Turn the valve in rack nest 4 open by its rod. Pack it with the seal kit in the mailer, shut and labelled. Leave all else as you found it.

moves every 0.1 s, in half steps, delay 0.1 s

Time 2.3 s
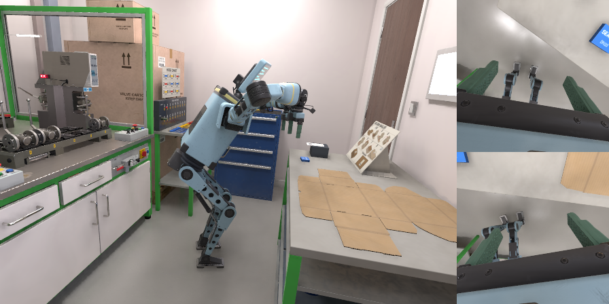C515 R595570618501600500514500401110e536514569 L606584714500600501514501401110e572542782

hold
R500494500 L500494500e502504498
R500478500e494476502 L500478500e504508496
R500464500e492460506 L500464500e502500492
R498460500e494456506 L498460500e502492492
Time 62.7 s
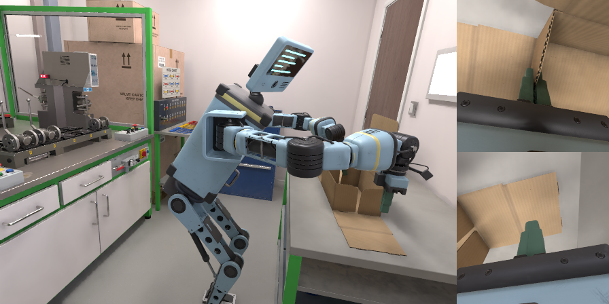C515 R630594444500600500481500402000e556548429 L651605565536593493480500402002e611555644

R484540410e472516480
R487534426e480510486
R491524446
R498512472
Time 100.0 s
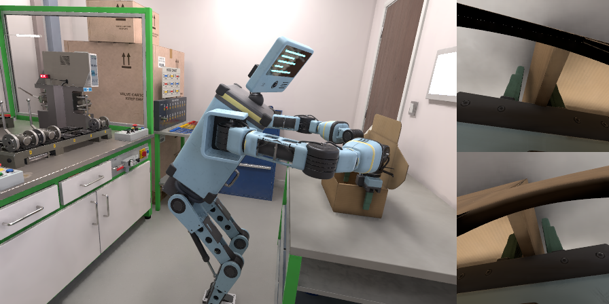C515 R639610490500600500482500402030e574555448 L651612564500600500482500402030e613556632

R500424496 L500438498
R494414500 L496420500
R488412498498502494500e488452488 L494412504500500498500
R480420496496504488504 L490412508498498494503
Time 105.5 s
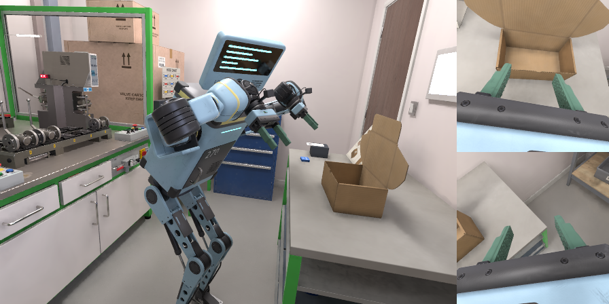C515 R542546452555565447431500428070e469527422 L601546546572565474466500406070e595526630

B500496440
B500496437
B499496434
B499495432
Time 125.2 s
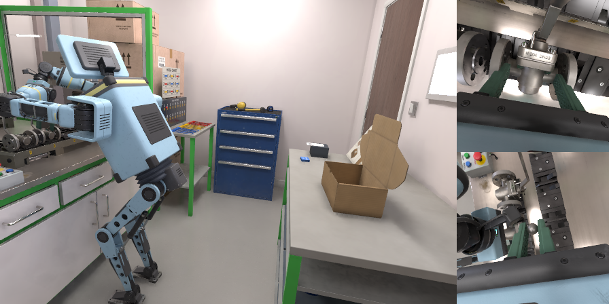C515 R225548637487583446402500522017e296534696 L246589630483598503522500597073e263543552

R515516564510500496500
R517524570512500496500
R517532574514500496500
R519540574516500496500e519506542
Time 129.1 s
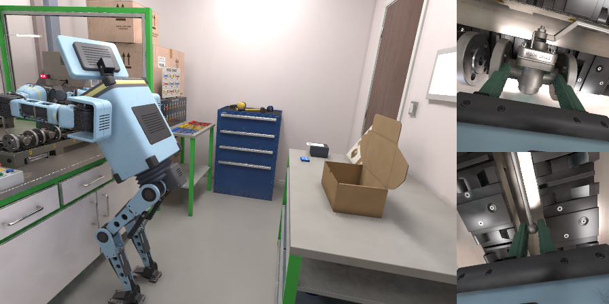C515 R234595681497598483402501522017e307551720 L246588631485599503523500597073e263542553

R512456496498500486500 L506422496498498488500
R516454494496502484500 L510418492496500486500
R522450484496502486500 L516418484498500488500e510450496
R528450474498500490500 L526420472500498492500e512436476
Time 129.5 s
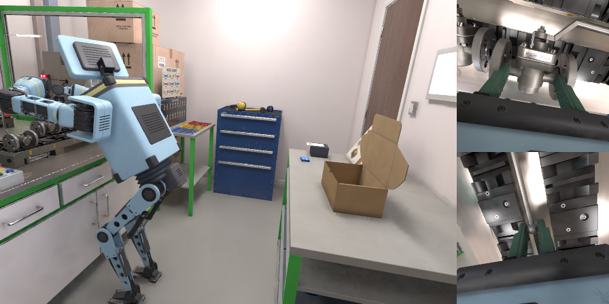C515 R236586680508598480403512522017e304546716 L247577630496600500523500597073e264537556

R537452459500500494500 L535426459e511438460
R545458453 L543434451500500500500e515438448
R553472449 L551448449e513456442
R557480451 L557458449e511472442
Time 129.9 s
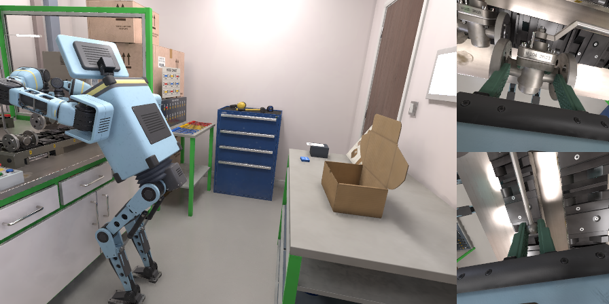C515 R243576673513597479404517522017e304542716 L253566622501600499522500597073e266526548

R559488453 L561468451e509482446
R557492457 L557472457e509484456
R545496467 L545474467e509484466
R532500479 L530478479
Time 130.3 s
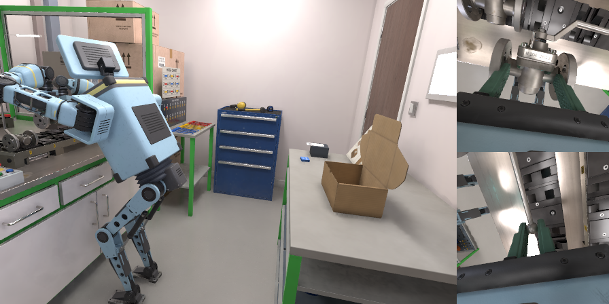C515 R255573662512597480404517522017e307541720 L266563612501600499522500598073e268524537

L514478490
R506502498 L504480496502500502500
hold
hold
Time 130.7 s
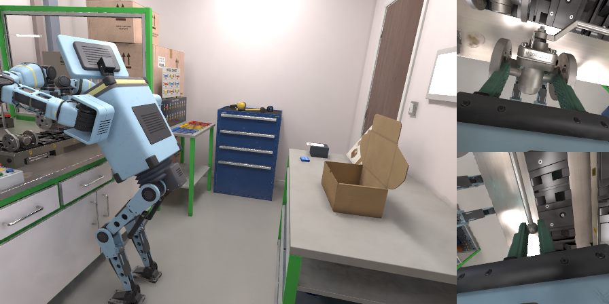C515 R259573660513597479404517522017e308541721 L269562609501600499522501598073e269523534

hold
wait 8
B497500500
B487500500
B473500500
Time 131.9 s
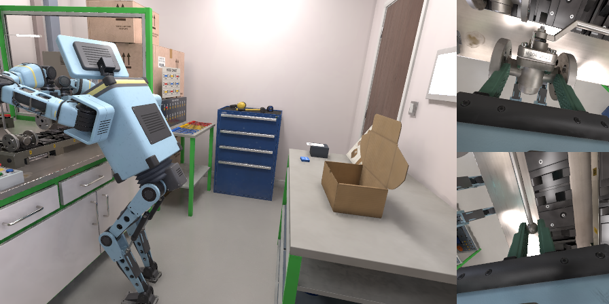C515 R260573660513597479404518522017e308541721 L270563609501600499522500597073e269523534

B458500500
B447500499
B442500499
B442500499
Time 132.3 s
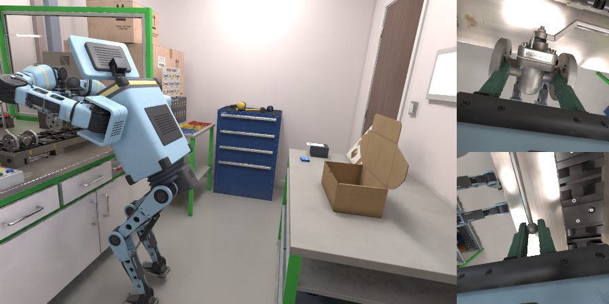C515 R279573655513597479404517522017e324541717 L289562605501600499522500597073e285523531

B446500500
B453500500
B465500500
B480500499
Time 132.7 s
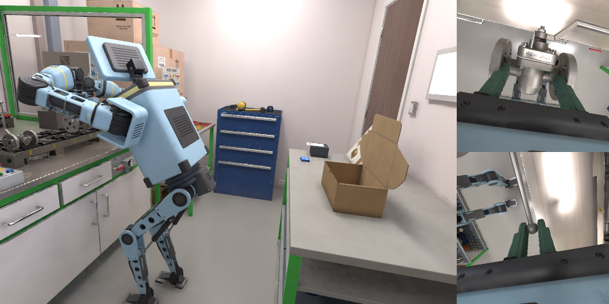C515 R301573651513597479404517522017e347542712 L311562600501600499522500597073e308523526

B494500501
B501501505
B502501511
B500502518
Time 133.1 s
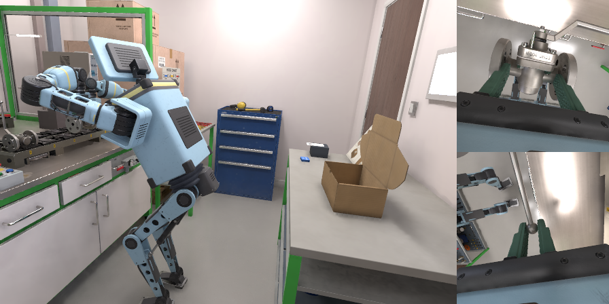C515 R302573649513597479404518521017e352541711 L313563599501600499522501598073e313523524

B499502525
B499503532
L500480500 B499504538
B499504544
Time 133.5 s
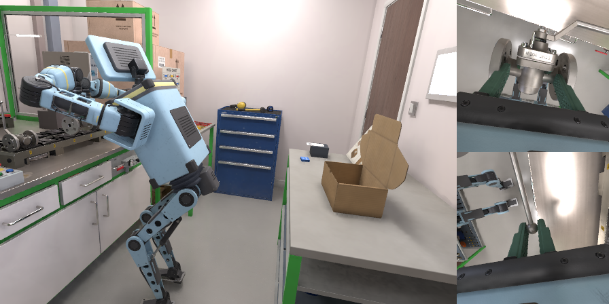C515 R299573638515597480402517513017e343541704 L313562589501600499513500599073e318523515

B499504549
B499505555
B499506560
B500506565
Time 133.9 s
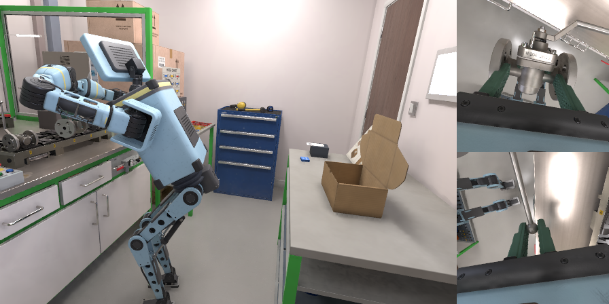C515 R294573617517597483402517498017e328541690 L316562570501600499498501600073e331523499

B500506569
B499507573
B499507577
B499507580
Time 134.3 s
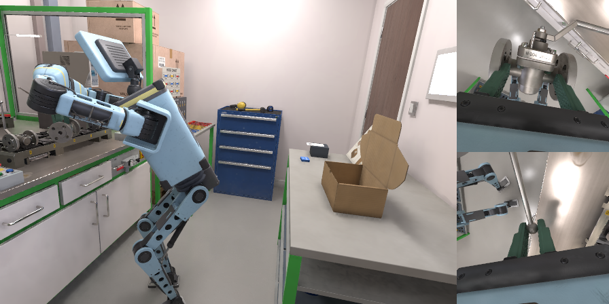C515 R291573586521597487404517477017e310541666 L323562545501600500477501597073e352523480

B499507581
B499508583
B499508583
B499508584
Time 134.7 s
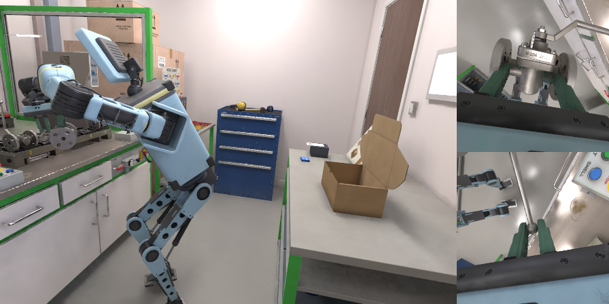C515 R297573551523597492413517454017e296541633 L338562519501600500454501589073e382523463

B499508584
B499508584
B499507583
B499507582
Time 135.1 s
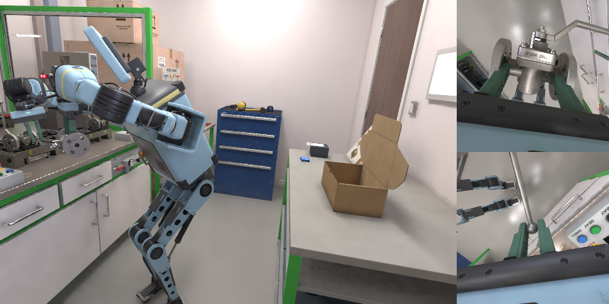C515 R312573517524597499427518434017e290541597 L360562497501600500433501574073e416523454

B499507580
B499507577
B499507573
B499507569
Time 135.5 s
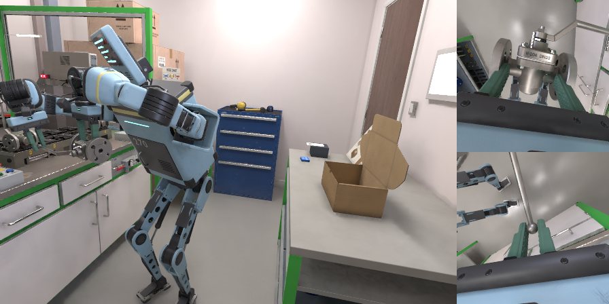C515 R334573490524597505445518418017e293541562 L385562482501600500417501556073e450523454

B499506566
B499506562
B500505556
B500505551
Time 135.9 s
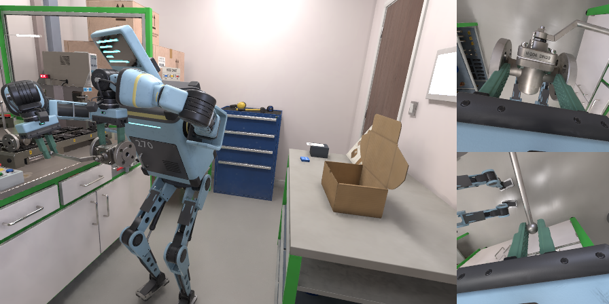C515 R356573473523597509462518409017e303541534 L407562474501600500408501539073e478523460

B500504546
B499504540
B499503533
B500502527
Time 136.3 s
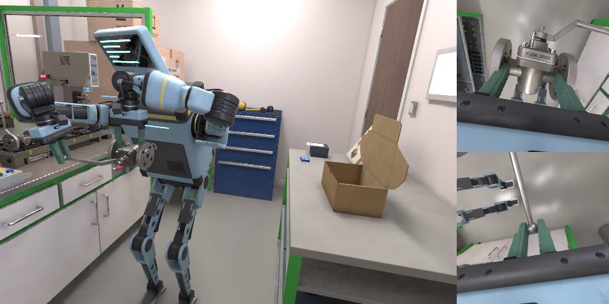C515 R372573463521597512474518405017e312541516 L423562472501600501404501526073e496523467

B500502521
B500501514
B500501506
B500500503
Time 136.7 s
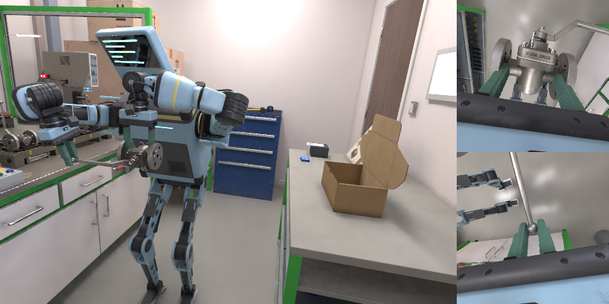C515 R380573460521597513480518404017e317541508 L430562471501600501402501521073e504523472

B501500506
B501500513
B502500521
B503500527
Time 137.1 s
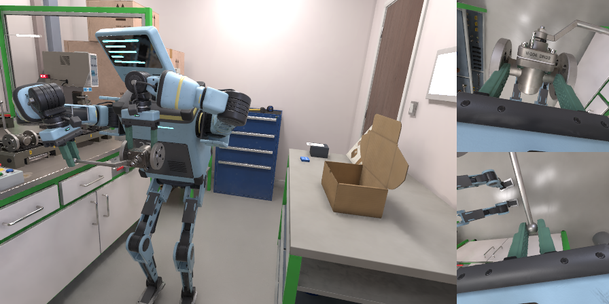C515 R382573459520597514482518403017e319541506 L432562471501600501402501518073e506523473

B503500533
B503501540
B504501546
B505500551
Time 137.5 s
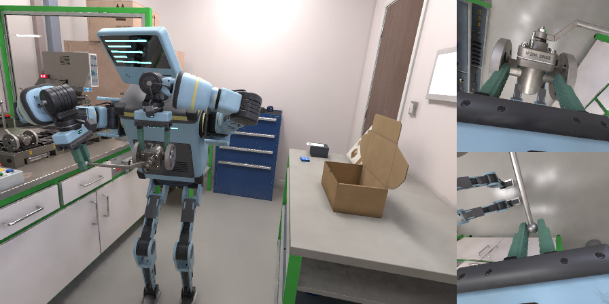C515 R396573452519597516493518402017e327541494 L444562470501600501400501507073e516523479

B505500556
B506501561
B506501565
B506501569
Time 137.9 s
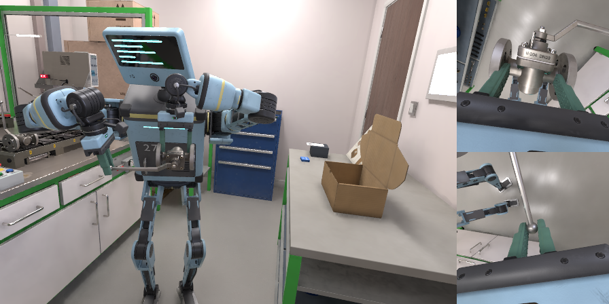C515 R418573445516597519510518402017e342541475 L463562471501600501401501490073e532523493

B507501574
B507500576
B507500579
B507501582
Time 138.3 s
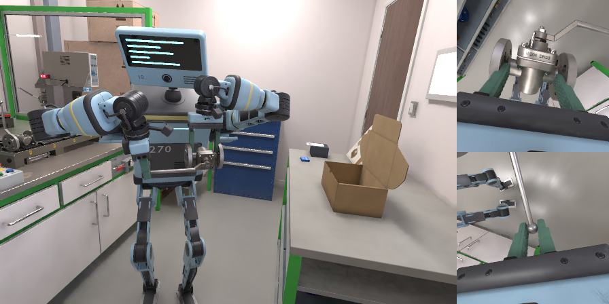C515 R448573443511597522532518407017e367541455 L486562478501600501405501468073e548523513

B508501584
B508501584
B508501585
B508501585
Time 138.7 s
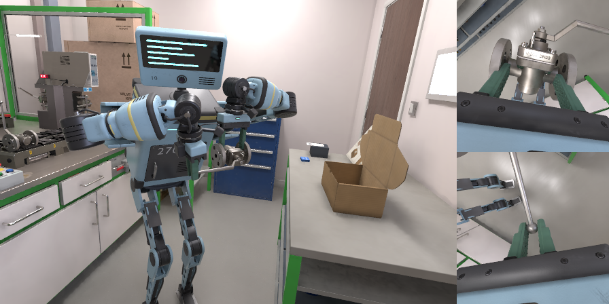C515 R482573448505597524554518418017e400541439 L510562491500600501416501445073e561523541

B507501584
B507501583
B508501582
B508501580
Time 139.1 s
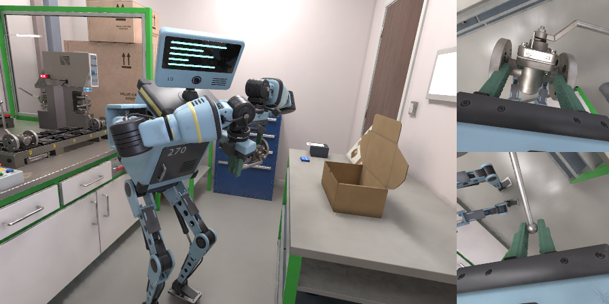C515 R514573461499597525573518434017e437541432 L529562510500600501433501426073e566523571

B507501577
B506501574
B506501570
B506500566
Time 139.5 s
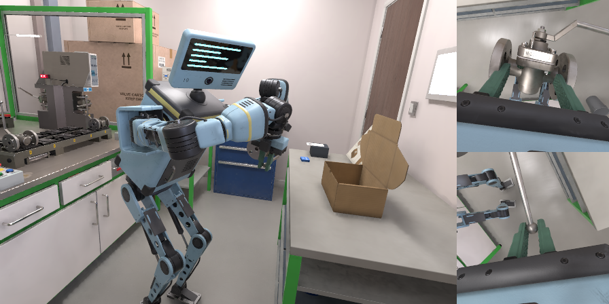C515 R538573480493597524586518452017e471541434 L543562531500600501452501412073e565523600

B506500562
B505501556
B505501551
B504500546
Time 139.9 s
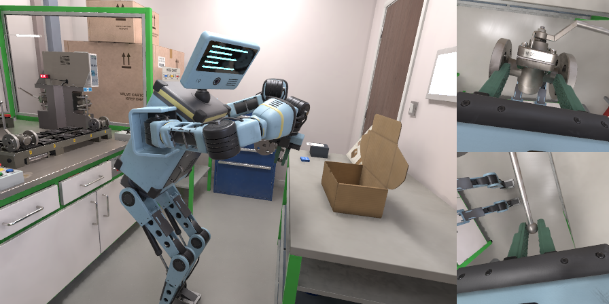C515 R555573498489597522593518469017e498541441 L549562549500600501468501405073e558523622

B504500540
B503500534
B503500528
B502500521
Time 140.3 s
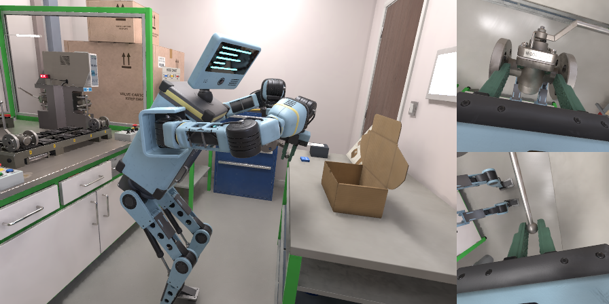C515 R563573511486597521596518480017e514541449 L552562561500600501480501402073e552523635

B501500514
B500500507
B503500502
B513500500
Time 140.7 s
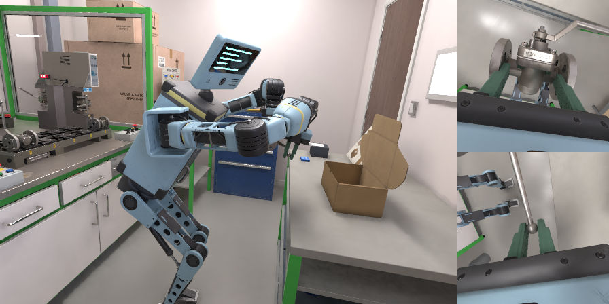C515 R565573516486597520597518483017e520541452 L552562565500600501483501401073e549523640

B527500500
B540500500
B550500500
B558500500
